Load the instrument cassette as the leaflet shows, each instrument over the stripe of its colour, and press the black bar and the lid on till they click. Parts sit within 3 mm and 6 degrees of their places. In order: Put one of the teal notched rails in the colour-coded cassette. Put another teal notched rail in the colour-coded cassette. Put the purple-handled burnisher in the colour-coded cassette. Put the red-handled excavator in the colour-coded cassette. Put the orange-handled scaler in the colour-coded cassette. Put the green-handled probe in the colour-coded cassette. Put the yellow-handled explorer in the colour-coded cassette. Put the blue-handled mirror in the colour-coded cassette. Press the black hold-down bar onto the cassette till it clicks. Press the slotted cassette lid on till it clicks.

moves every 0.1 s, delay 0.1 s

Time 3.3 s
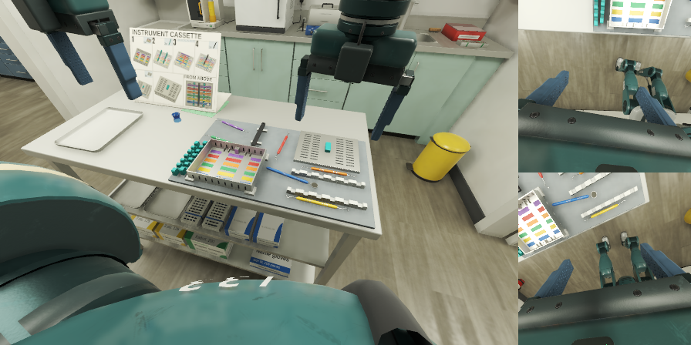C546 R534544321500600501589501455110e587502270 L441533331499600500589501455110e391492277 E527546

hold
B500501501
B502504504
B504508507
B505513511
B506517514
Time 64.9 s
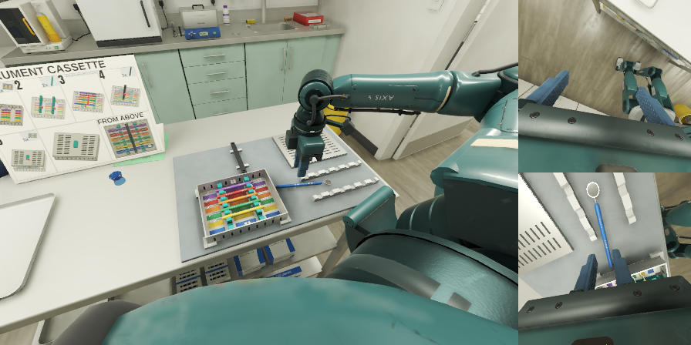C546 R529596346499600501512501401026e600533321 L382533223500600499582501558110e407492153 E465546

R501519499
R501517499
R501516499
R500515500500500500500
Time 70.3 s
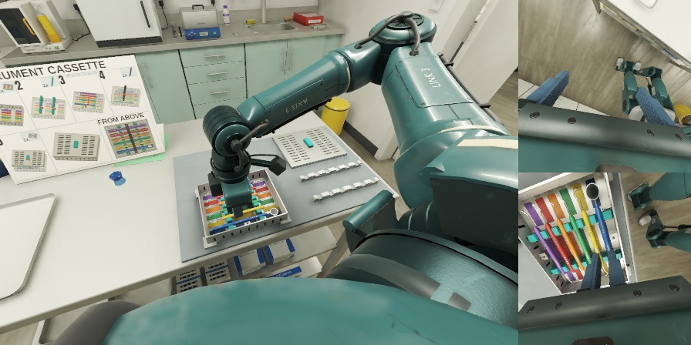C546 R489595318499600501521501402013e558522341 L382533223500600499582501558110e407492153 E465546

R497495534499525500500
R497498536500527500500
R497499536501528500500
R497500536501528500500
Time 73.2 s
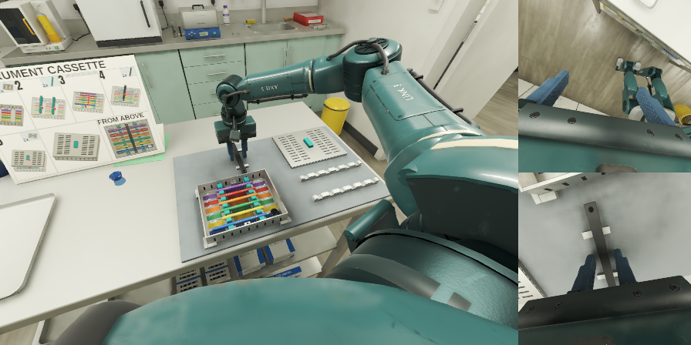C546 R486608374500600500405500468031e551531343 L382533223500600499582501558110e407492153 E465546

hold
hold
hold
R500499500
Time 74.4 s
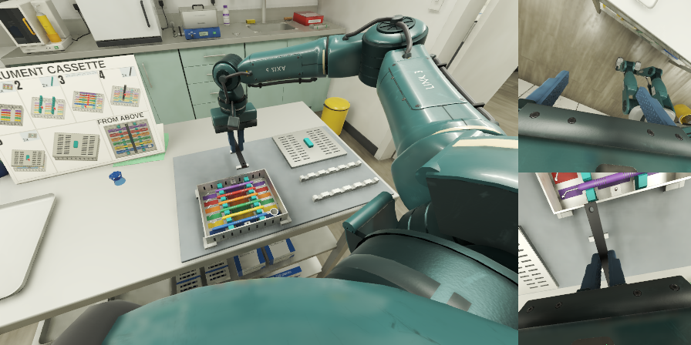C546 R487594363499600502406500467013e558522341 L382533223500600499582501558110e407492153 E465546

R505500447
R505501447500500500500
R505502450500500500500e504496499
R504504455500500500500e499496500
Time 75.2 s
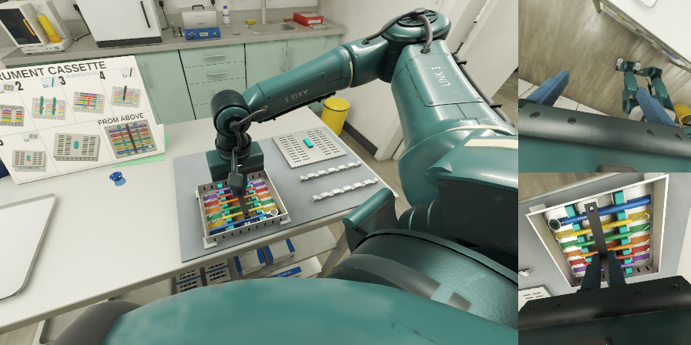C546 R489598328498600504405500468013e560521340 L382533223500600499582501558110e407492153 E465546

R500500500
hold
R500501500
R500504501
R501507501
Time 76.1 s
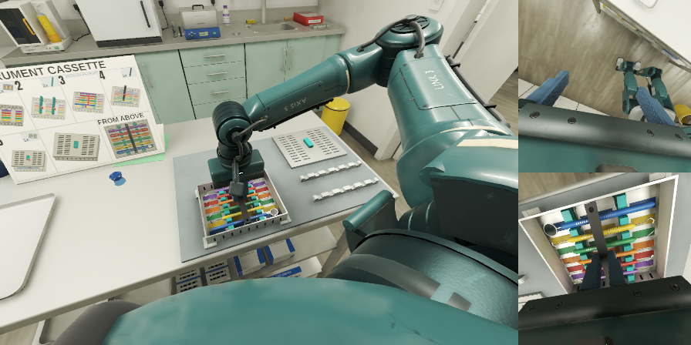C546 R490602328498600503405499468013e560524341 L382533223500600499582501558110e407492153 E465546

R499509500
R500510500
R500511500
R500509500
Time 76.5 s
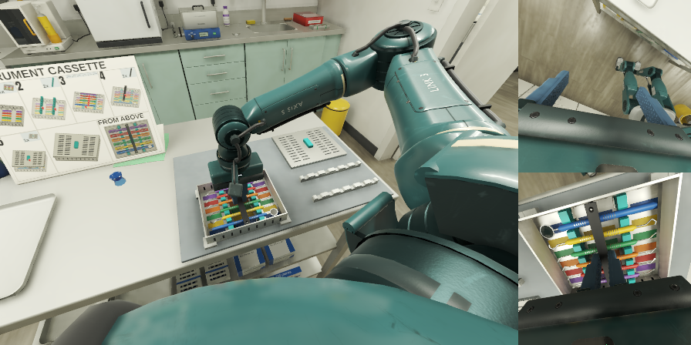C546 R489604329499600501405499468013e559525342 L382533223500600499582501558110e407492153 E465546

R500504500
R500499500
R500497500
hold
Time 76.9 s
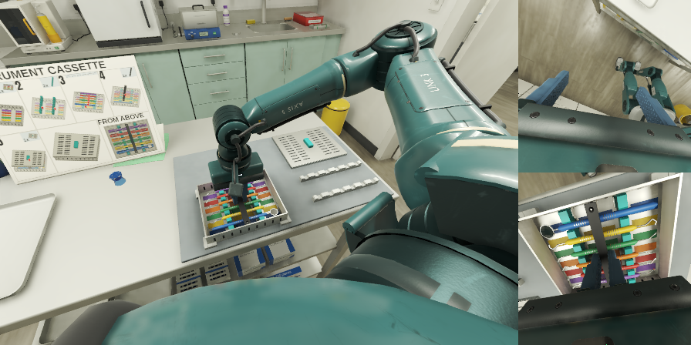C546 R490604328499600500405499468013e560525341 L382533223500600499582501558110e407492153 E465546

hold
hold
R500500500
R500502500500500500513
hold
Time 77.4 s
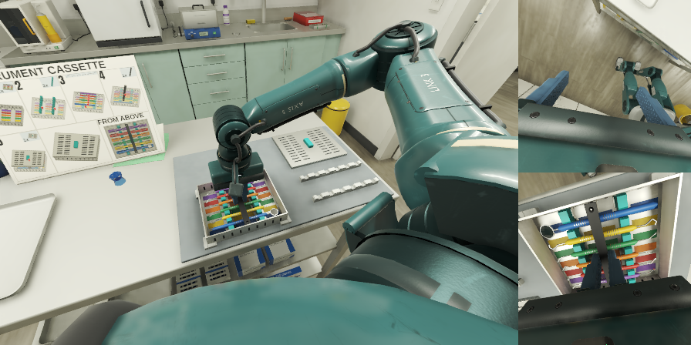C546 R489604328499600501405499468017e559525341 L382533223500600499582501558110e407492153 E465546

hold
hold
R500499500
R500491500
R501482501
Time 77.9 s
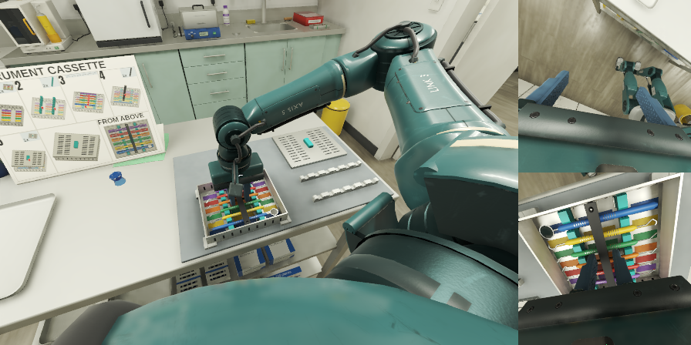C546 R489603328500600500405500468026e560524341 L382533223500600499582501558110e407492153 E465546

R505478505
R511480512e518492495
R519486522e526496493
R527492531500500500510e533500490
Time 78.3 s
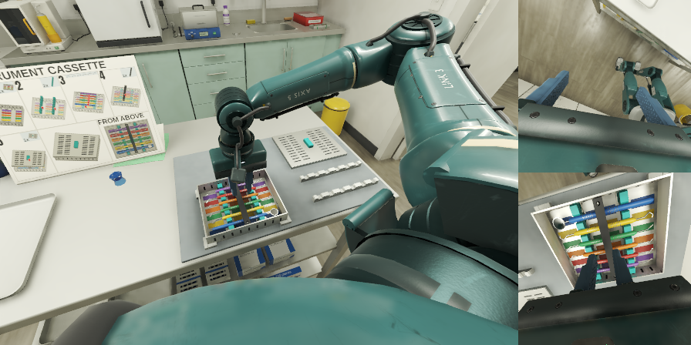C546 R493595332499600500405499468026e568522339 L382533223500600499582501558110e407492153 E465546

R531497536
R533499538
R533500538
R533500538500500500500
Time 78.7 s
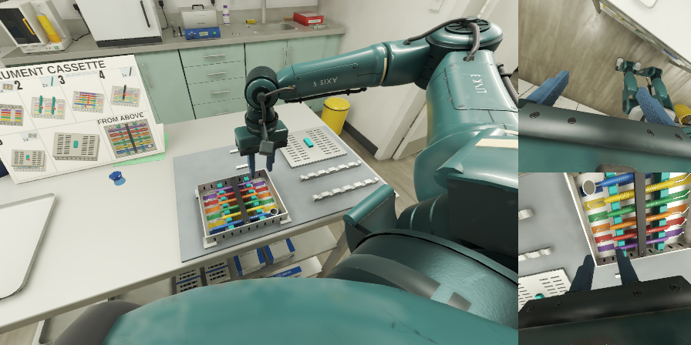C546 R507593348499600500405499468036e581524334 L382533223500600499582501558110e407492153 E465546

R533500539
R533500539
R533501538e511501493
R534500539
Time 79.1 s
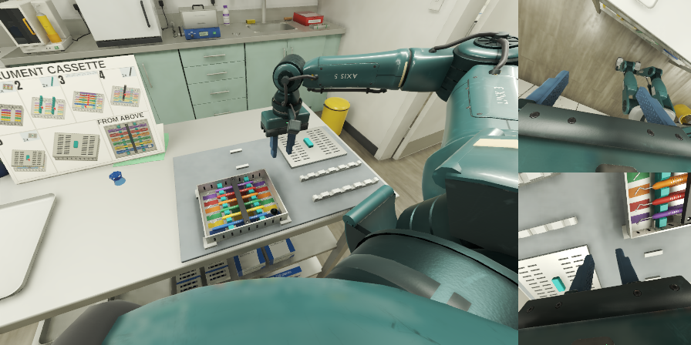C546 R522593365499600500405499468036e588527330 L382533223500600499582501558110e407492153 E465546

R533499539
R533501538
R530502536
R526502531501500500500
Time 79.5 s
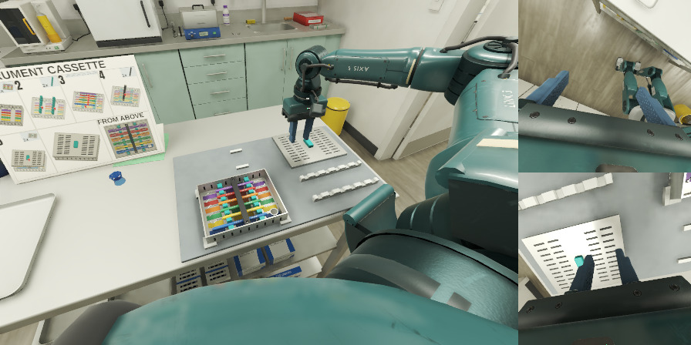C546 R537593381499600500405499468036e589528329 L382533223500600499582501558110e407492153 E465546

R520504523
R513505516
R506504509
R502501503
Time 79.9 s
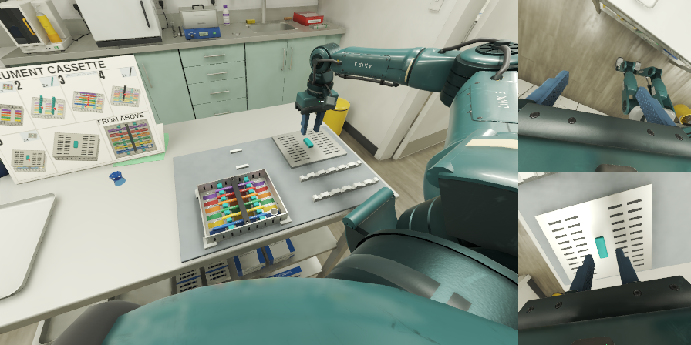C546 R545595390499600500405499468036e588529330 L382533223500600499582501558110e407492153 E465546

hold
hold
R500508499
R500518499
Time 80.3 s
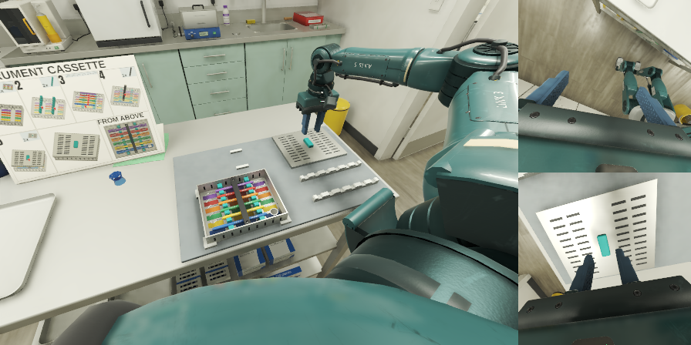C546 R545595391500600501405500468036e588529330 L382533223500600499582501558110e407492153 E465546

R501523499
R501522499
R500517499e497501502
R499512500e497500502
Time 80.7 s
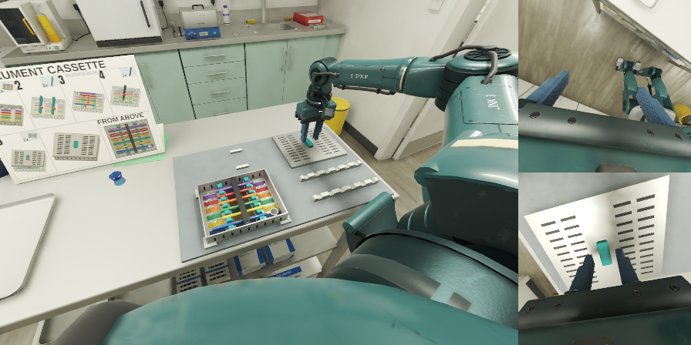C546 R546605390500600500405500468036e587531331 L382533223500600499582501558110e407492153 E465546

Re499499500
R500502500
R500500500
R500500500500501500464
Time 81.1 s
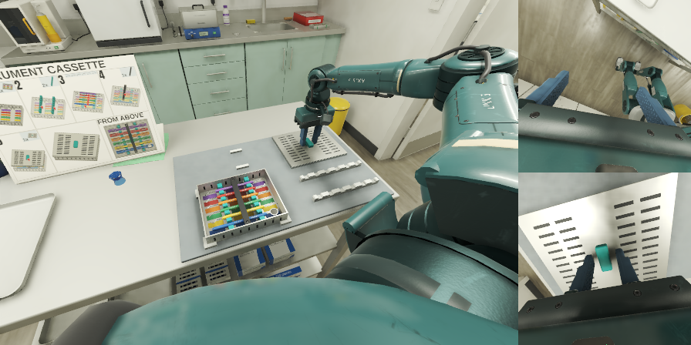C546 R546607390500600501405500468036e587531331 L382533223500600499582501558110e407492153 E465546

hold
hold
hold
hold
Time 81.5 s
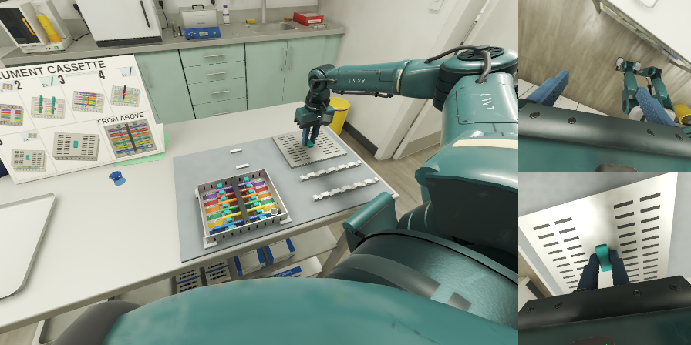C546 R546607390500600501405500468017e587531331 L382533223500600499582501558110e407492153 E465546

hold
R500498500
R500490500
R500479500
R499472498
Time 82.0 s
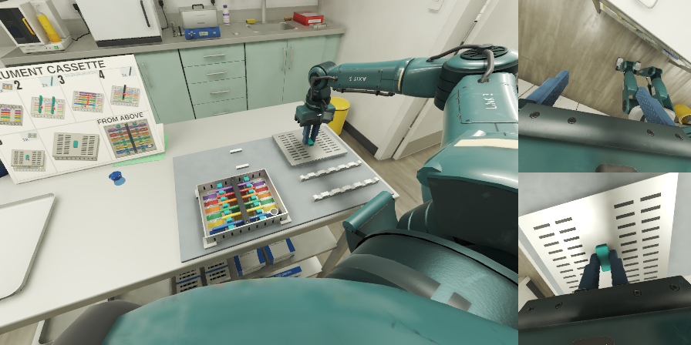C546 R546601390500600501405500469017e588530330 L382533223500600499582501558110e407492153 E465546

R496470495
R489476487500499500500
R480485477
R472492468
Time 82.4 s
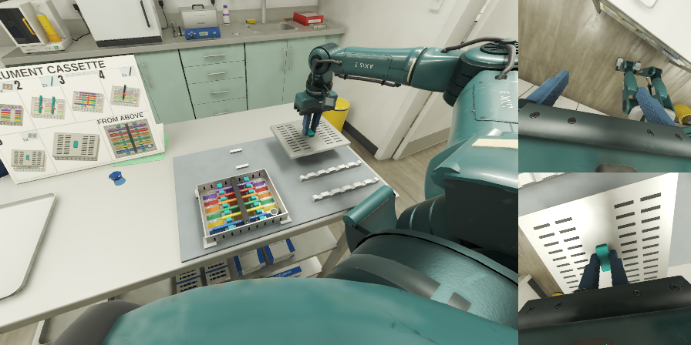C546 R541593385500600501405500468017e590528329 L382533223500600499582501558110e407492153 E465546

R467497462
R465499459
R464499458499500500500e493493504
R464499458
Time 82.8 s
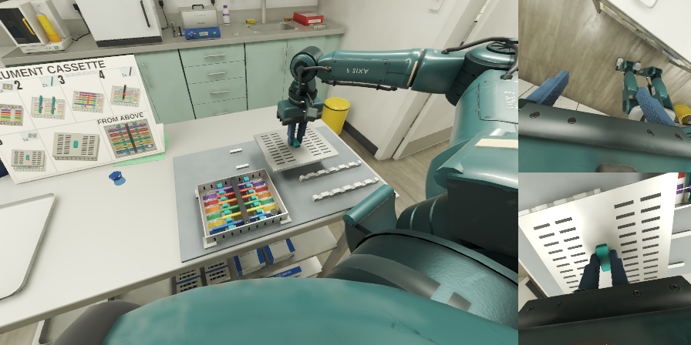C546 R525592367500600501405500468017e589527329 L382533223500600499582501558110e407492153 E465546

R465499459
R465500459
R464500459
R464500459
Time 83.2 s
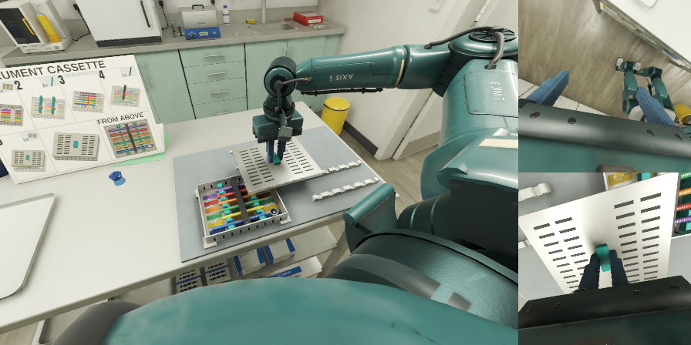C546 R509592349499600501405500468017e582524333 L382533223500600499582501558110e407492153 E465546

R465499460e468488512
R467500461
R468500463500500500500
R476503472
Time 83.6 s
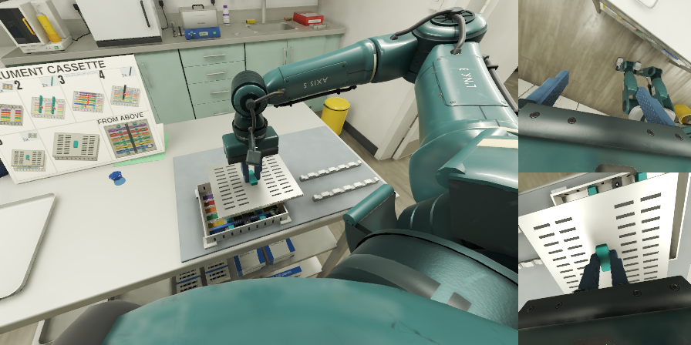C546 R494592332499600501405500468017e567520339 L382533223500600499582501558110e407492153 E465546

R485506482
R493504492
hold
hold
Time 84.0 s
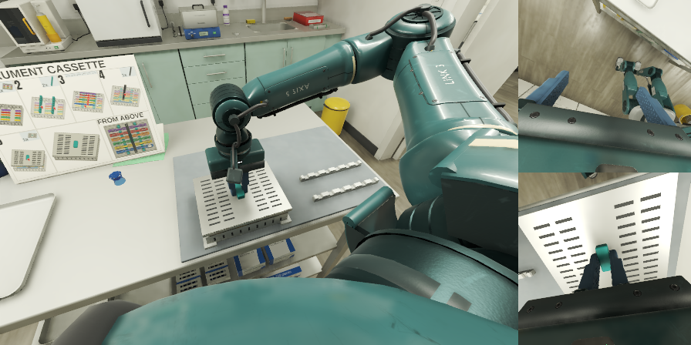C546 R490594328499600500405499468017e561520340 L382533223500600499582501558110e407492153 E465546

hold
R500500500
R499503501
R499507501
R499510501
R499509501
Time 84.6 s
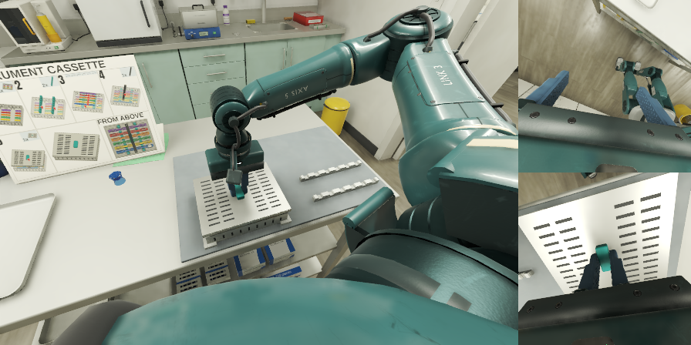C546 R489596328499600500405499468017e561521340 L382533223500600499582501558110e407492153 E465546

R500507501
R500505500
R500507500
R500510500
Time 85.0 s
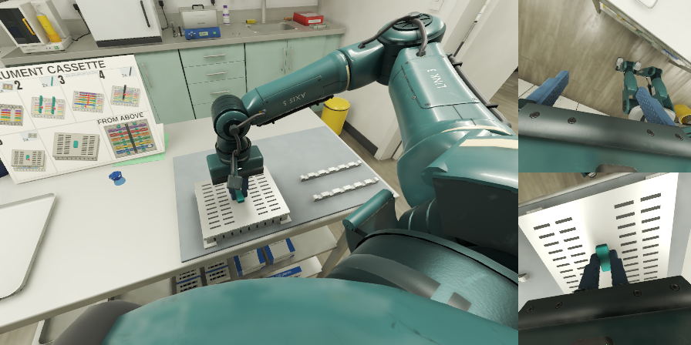C546 R489599328499600501405499468017e560523341 L382533223500600499582501558110e407492153 E465546

R500512500
R500513500
R499508500
R499500500
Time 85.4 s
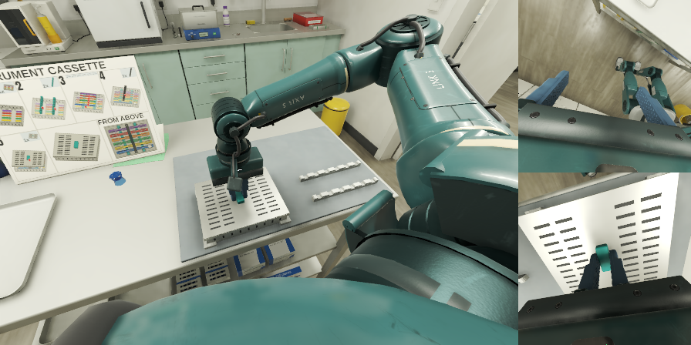C546 R489600329499600501405499468017e560523341 L382533223499600499582501558110e407492153 E465546

R499496500
hold
R499496500
hold
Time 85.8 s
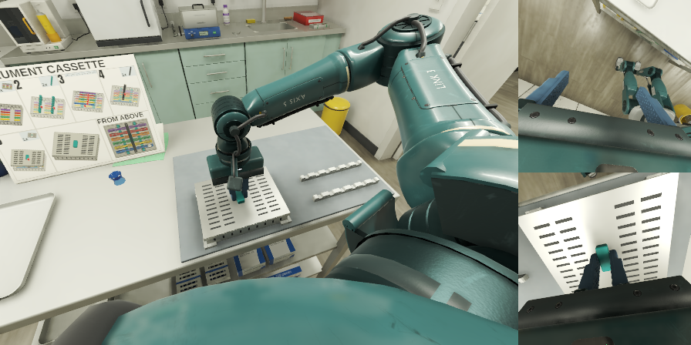C546 R489599328499600500405499468017e560523341 L382532223500600499582501558110e407492153 E465546

hold
R500499500
R500501500500500500519
R500501500
hold
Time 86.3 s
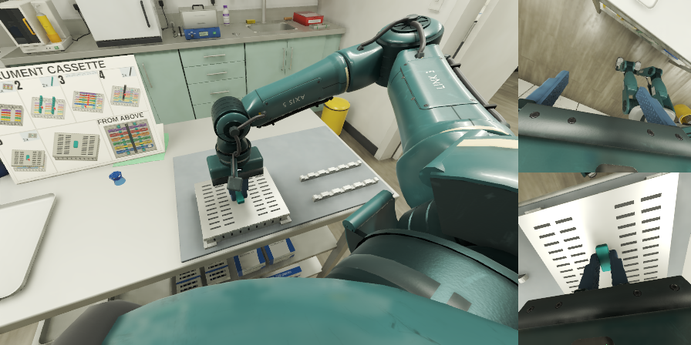C546 R489600328499600501405499468026e560523341 L382533223500600499582501558110e407492153 E465546

hold
hold
hold
R500499500
R500490500e501493499
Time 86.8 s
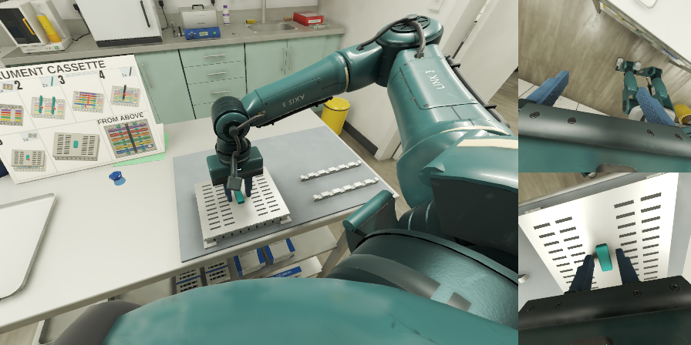C546 R489599328500600500405500468036e560523341 L382533223500600499582501558110e407492153 E465546

R500478500e502486497
R500465500
R500455500
R500450500
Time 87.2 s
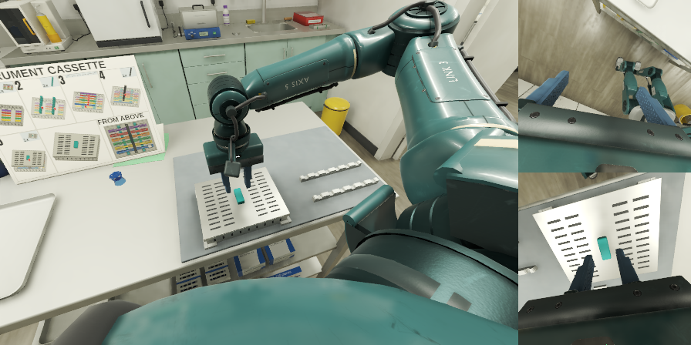C546 R489585328499600500405499468036e562516339 L382533223500600499582501558110e407492153 E465546

R500452500
R500463500
R500475500
R500487500
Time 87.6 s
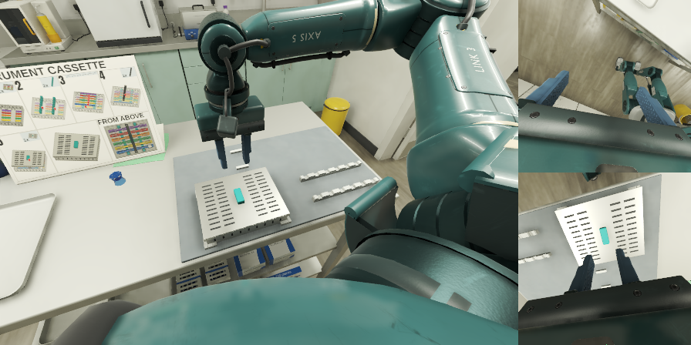C546 R489569328499600500405499468036e564511337 L382533223500600499582501558110e407492153 E465546

hold
hold
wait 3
R500500500501500500500
hold
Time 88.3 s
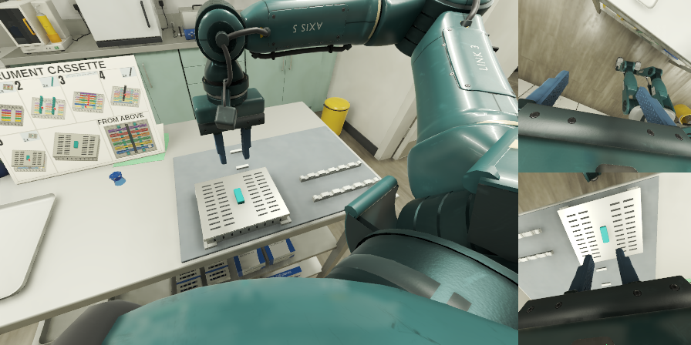C546 R489568328499600500405499468036e564510337 L382533223500600499582501558110e407492153 E465546

hold
hold
hold
hold
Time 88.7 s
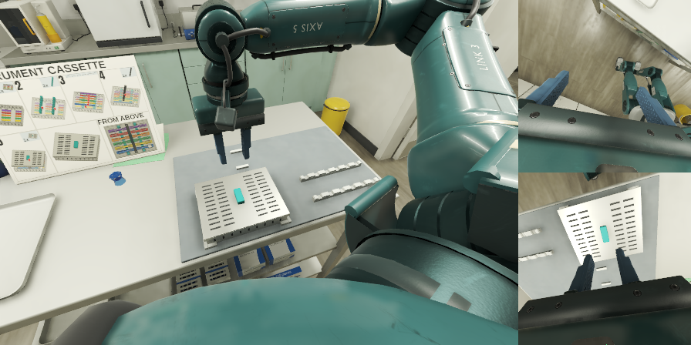C546 R489568328499600501405500468036e564510337 L382533223500600499582501558110e407492153 E465546

hold
hold
hold
hold
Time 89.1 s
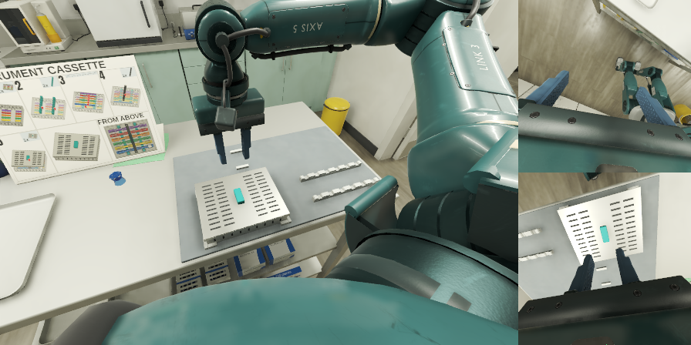C546 R489568328499600501405500468036e564510337 L382533223500600499582501558110e407492153 E465546

hold
hold
hold
hold
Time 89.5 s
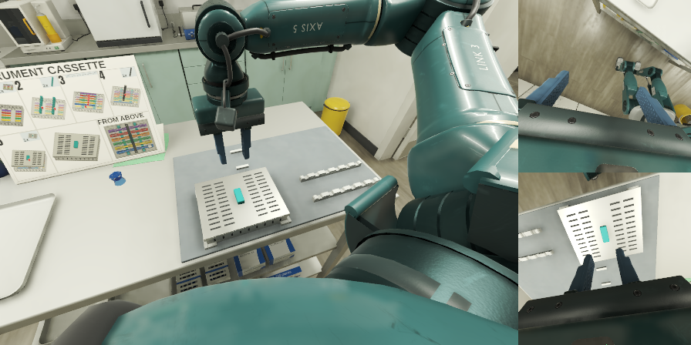C546 R489568328499600501405500468036e564510337 L382533223500600499582501558110e407492153 E465546

done
